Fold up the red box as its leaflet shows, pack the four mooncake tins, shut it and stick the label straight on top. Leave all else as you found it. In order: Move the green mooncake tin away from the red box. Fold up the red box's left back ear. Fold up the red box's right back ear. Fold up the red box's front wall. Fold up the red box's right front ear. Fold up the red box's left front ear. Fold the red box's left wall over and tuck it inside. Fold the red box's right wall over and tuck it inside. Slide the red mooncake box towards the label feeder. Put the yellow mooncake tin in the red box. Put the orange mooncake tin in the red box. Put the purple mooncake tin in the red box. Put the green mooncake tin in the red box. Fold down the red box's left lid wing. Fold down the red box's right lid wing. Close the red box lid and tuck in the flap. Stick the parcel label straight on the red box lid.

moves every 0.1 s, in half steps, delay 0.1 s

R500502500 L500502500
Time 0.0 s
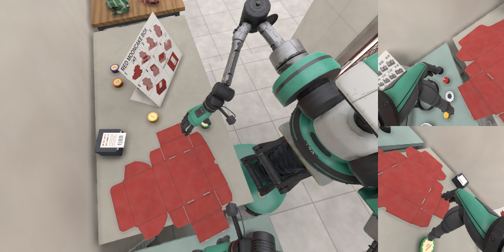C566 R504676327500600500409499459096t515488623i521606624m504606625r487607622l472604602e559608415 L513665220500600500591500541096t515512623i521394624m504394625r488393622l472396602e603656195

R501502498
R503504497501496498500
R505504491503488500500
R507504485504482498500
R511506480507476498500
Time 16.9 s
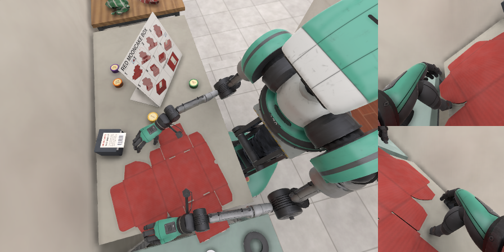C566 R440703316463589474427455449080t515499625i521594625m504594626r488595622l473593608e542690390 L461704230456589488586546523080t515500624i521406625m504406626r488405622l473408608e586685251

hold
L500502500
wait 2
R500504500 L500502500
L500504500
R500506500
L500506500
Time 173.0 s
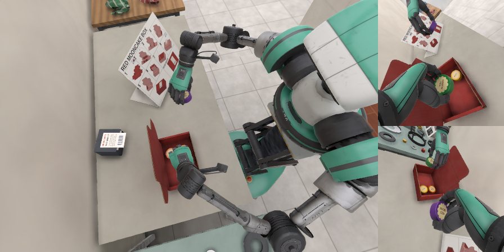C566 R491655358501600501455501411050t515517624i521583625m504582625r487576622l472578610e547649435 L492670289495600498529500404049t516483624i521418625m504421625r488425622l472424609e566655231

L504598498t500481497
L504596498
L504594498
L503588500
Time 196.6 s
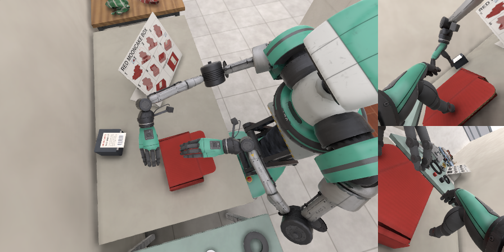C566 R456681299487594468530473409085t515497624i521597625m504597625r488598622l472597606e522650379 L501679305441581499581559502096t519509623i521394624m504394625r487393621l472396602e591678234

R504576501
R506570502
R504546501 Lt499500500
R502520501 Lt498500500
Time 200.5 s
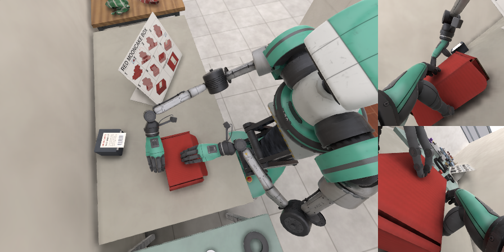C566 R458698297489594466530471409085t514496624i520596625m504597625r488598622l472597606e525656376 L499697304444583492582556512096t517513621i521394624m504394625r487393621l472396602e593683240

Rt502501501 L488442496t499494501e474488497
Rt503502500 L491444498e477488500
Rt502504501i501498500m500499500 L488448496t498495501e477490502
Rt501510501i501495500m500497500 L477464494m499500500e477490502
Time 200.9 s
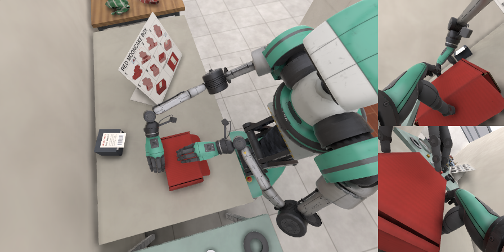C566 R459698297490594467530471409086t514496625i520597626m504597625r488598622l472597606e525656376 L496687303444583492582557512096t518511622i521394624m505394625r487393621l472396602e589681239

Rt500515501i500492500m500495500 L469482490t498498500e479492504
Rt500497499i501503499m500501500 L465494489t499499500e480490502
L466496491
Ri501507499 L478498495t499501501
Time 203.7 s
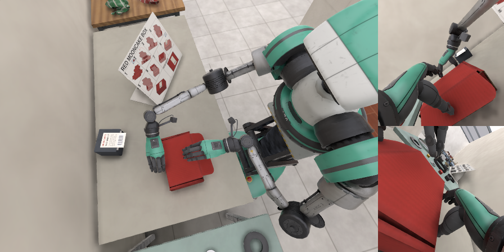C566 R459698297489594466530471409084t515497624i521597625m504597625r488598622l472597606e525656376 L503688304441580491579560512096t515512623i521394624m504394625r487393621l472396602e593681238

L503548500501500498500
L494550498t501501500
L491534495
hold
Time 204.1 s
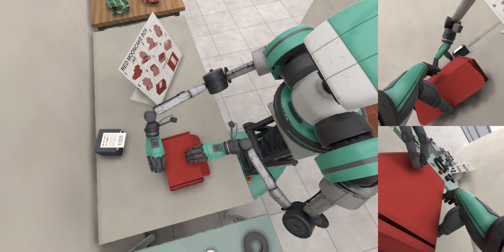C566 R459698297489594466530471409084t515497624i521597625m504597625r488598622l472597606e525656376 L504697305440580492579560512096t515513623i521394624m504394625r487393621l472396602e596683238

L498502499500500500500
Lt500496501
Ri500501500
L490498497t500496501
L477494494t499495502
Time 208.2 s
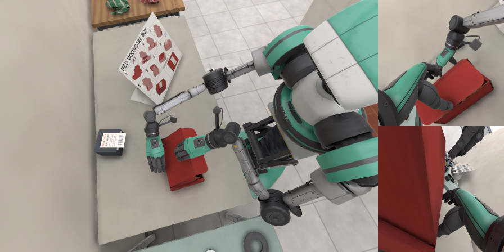C566 R459698297489594466530471409085t515497624i521597625m504597625r488598622l472597606e525656376 L496673302480598497597520514081t516502624i521407625m504405625r488407621l473404607e573675248

L494526495498500524500t500486501i500506501m500504500l500503501e529508474
L493526497498500522500t500483501i500507501m500504500r500504500l500504501
L493530497497500516500t500484500i500507500
Ri501500501 L494534498498500509500t500495500i500500499m500501500
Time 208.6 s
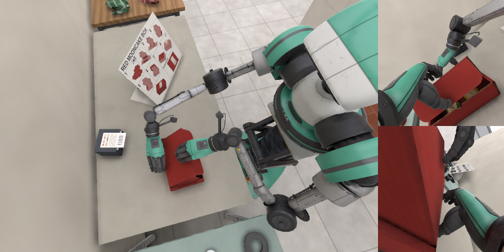C566 R459698297489594466530471409085t515497624i520597625m504597625r488598622l472597606e525656376 L494678302466594495593534514068t515494625i521413626m504410625r488412621l473410609e579677243

L496538499500500497500t500496500i500502500m500502500r500505500l500504500
L494536498501500486500t500496500i500504500m500503500r500505500l500505500
L491528498504500473500t500494500
Ri501499500 L491522498506500464500
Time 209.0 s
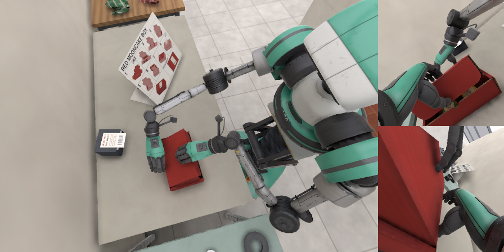C566 R459698297489594466530471409085t515497624i520598626m504597625r488598622l472597606e525656376 L494684302466594495593535513065t515493625i521413626m504413625r488417621l473415609e581679243

Rt500499500 L498518499506500464500t500493500i500502500
L504516498504500470500t500494500
Ri502499500 L513516497503500477500t500498500i500501500
Rt501500500 L519516495502500481500t500501500i499500500m500501500
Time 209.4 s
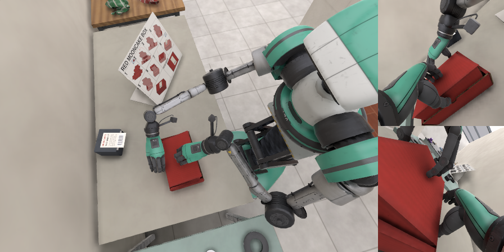C566 R459698297489594466530471409086t515496624i521597625m504597625r488598622l472597606e525656376 L494687302486599498598514514062t516492625i521415625m504414625r488418621l473417609e577678247

L524522496501500483500t500503500i500499500m500499500r500498500l500498500
Rt500501500 L520524498501500483500t500504500i500498500r500497500l500497500
L513518500t500504500i500498500m500498500r500496500l500497500
Ri500499500 L506508502502500494500t500502500i500498500l500498500
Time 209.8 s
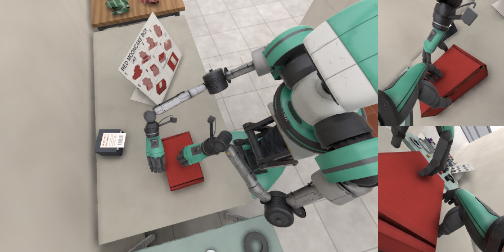C566 R459698297489594466530471409085t515497624i522597625m504597625r488598622l472597606e525656376 L498691301498600499599502514066t516493625i521414625m504412625r488417621l473415609e577678247

Lm500499500
L502504501
hold
hold
R491456498t500496500i500504500m500504500r500504500l500504498e487474503 L501472498m500501501
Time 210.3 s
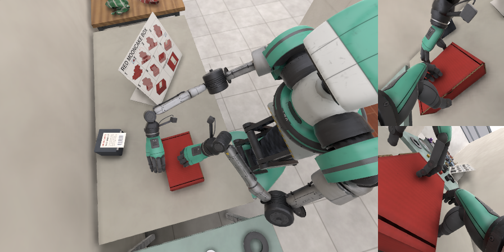C566 R459698297489594466530471409084t515497624i521596625m504597625r488598622l472597606e525656376 L499691301500600500599500515070t516495625i521412625m504410625r488414621l473413609e577678247

R481414495499500502500t500503500i500497500m500497500r500497500l500497501e481458505 L502434494t499499500i500503500m500503501r500503500l500503500
R470400502496510505500t500509500i500491500m500491500r500491500l500492503 L501400493500508500500t499494499i500509500m500508500r500509500l500509500
R473430511493522505500t500511500i500488500m500488500r500488500l500489503 L504396488500518500500t499490500i500512500m500512500r500512500l500512500e456460490
R471458520488538506500t500511500i500488500m500488500r500488500l500488501 L516408461500530500500t500490500i500512500m500512500r500512500l500511500
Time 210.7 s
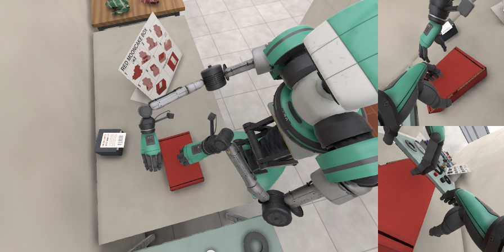C566 R456685297487593466529470409079t515500625i521593626m504594625r488595622l473592608e522651377 L499680300500600500599500513065t515494625i521415625m504413626r488417621l473417609e573675248

R474482523483550505500t500511500i500488500m500488500r500488500l499491499 L528432427500536500500t500489500i500511500m500512500r500505500l500505500
R474500525481558505500t500510500i500488500m500488500r500488500 L538464399500540500500t500490500i500505500m500505500r500505500l500503500
R473500524479560506500t500510500i500488500m500488500r500488500l499493499 L542484388500542500500t500492500i500504500m500505500
R473504527479560506500t500509500i500495500m500495500r500495500 L545498384500542500500t500496500m500504500
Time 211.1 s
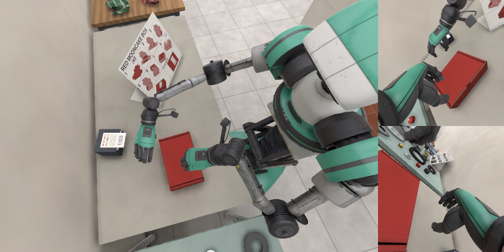C566 R449679301473589463500462408050t515513625i521578626m504579625r488579622l473578609e526658390 L504665288500600500599500490038t515481625i521429625m504427625r488428621l473427609e575670237

R472504529479560506500t500509500i500495500m500495500r500495500l500495500 L544500386500540500500i500502500m500502500
R472504529481560505500t500501500m500498500r500496500 L544506386500544500500t501491498i500506499m500503499
R473502524481558505500t500505498i500493499m500495499 L541514392500546500500t500499500i500501500m500501500
R471502523479558506500t500501500i500499500m500499500 L535544413498540499500i500499500
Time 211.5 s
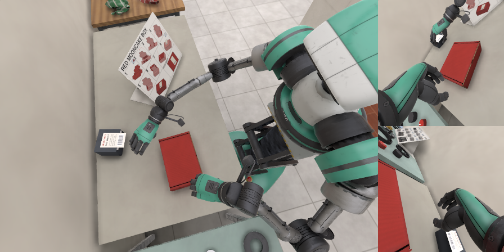C566 R443679307455582466465449421033t515522625i521570626m504571625r488572622l472573609e533665399 L513665265500600500592500461029t515475624i521432625m504430625r488430621l473427609e593669223

R470504522479560506500t500508499i500497500m500499500 L525566438498530499500
R469506526481562505500t500499500i500502500 L514556467498518499500
R467506528483562505500t500499500e554554402
R467506528483562505500e539532411
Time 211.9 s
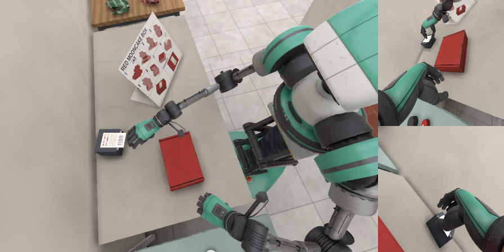C566 R437678312440576475441437449027t515527624i521567625m504569625r488570622l472572609e543678389 L518674251500600500581500441030t515475625i521431625m504431625r488430621l473428609e606669219

R467506525482562506500e522512422 L499502502
R467508525481562505500e506498433
R470504522483558505500e489484447
R480502515489540504500e485484467
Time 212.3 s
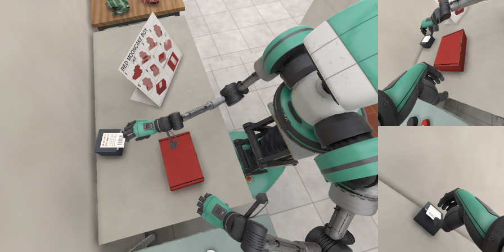C566 R430678318431572493430431485030t515524624i521569625m504569625r488570622l472572609e548682374 L518675251500600499581499441030t515475625i521431625m504431625r488430621l473428609e606669219

hold
hold
hold
hold
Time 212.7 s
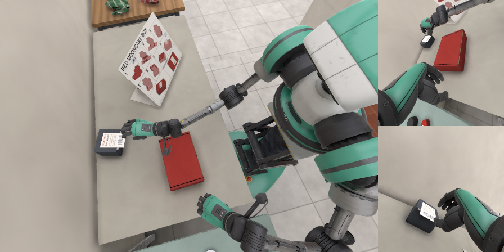C566 R427678320429570501430429501030t515524624i521569625m504569625r488570622l472572609e546680370 L518675251500600499581499441030t515475625i521431625m504431625r488430621l473428609e606669219

hold
R489532501t500502500i500498500m500498500r500498500l500497500e487492513
R478560505t500503500i500499500m500499500r500495500l500494500e475484524
R468572510501500498500t501507499i500497500m500498500e466476526 Le496506505
R464562509t500503500i500497500m500496500l500497500e468474510
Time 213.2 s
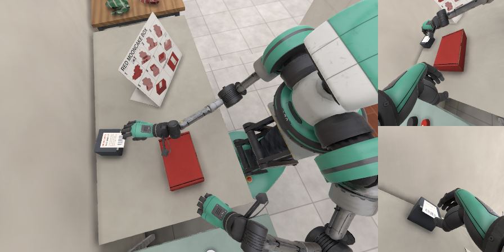C566 R425684320429571501429429501028t515525624i521568625m504568625r488568622l472570609e544678372 L518675251500600499581499441030t515475625i521431625m504431625r488430621l473428609e606669219

R464540507t500501500i500499500m500499500e471474494
R466520501t500504499i500498499m500498499
R464506499t500498500i500501500m499500500
R467504499t500502500i500498500m500499500
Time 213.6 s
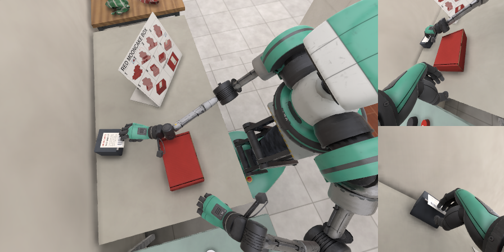C566 R417693322430571502429430501022t515529624i521566625m504566625r488565622l472567609e538673372 L518675251500600499581499441030t515475625i521431625m504431625r488430621l473428609e605670220

R479502501t500505499i500497500m500498500
R492502501t501509498i499495499m501497499
Rt500498500i500501500m500501500
Rt500500501i500500501m500499500r500495500l500495500
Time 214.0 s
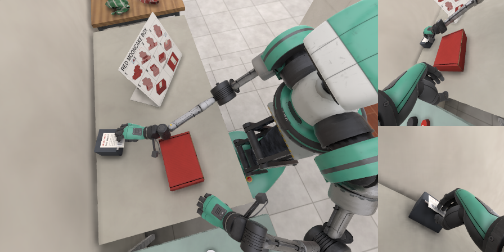C566 R413693322430571502429430501014t516534623i521562624m504564625r488565622l472567609e535669369 L518675251500600499581499441030t515475625i521431625m504431625r488430621l473428609e605670220

Rt499495502i500501501m500500501r500498500l500498500
Rt499501502i500497501m500496501r500495500l500495500
Rt499502501i500495500m500496501r500495500l500495500
Rt500505500i500495500m500495500
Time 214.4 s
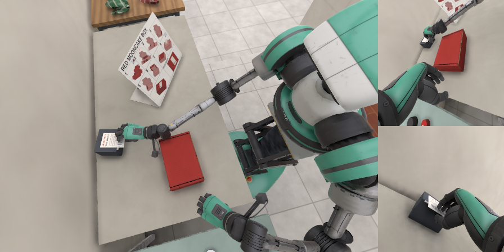C566 R413693322430571501429430501017t515531624i521563625m504563625r488561622l472564609e535669369 L518675251500600499581499441030t515475625i521431625m504431625r488430621l473428609e605669219

Rt500506500i500494500m500499500r500495500l500495500
Rt500506500i500499500m500500499r500495500l500495500
Rt500506499r500495500l500495500
Rt501505498i500495498m500498499r500499499
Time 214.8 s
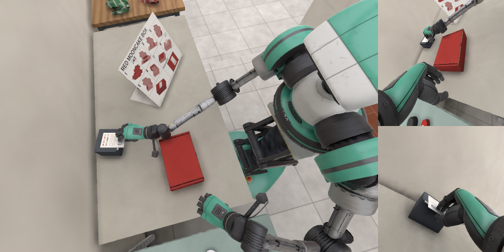C566 R413693322429571501429429501010t515535625i521559626m504561626r488555622l472557609e535669369 L518675251500600499581499441030t515475625i521431625m504431625r488430621l473428609e605669219

Rt501508497i500493498m500496499r500497499
Rt501508497
Rr500498499
Rr500497499
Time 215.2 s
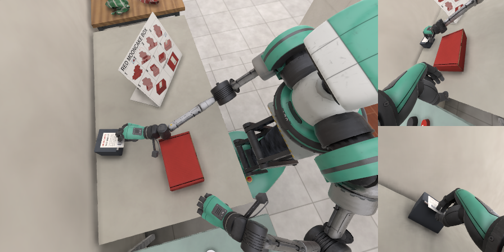C566 R413692322429571502429429501006t515537624i521557626m504559625r487555622l472554609e535669369 L518675251500600499581499441030t515475625i521431625m504431625r488430621l473428609e605669219

hold
Rt501507498i499494498
Rt501508497i499493498
R497494500t501509497m500497499
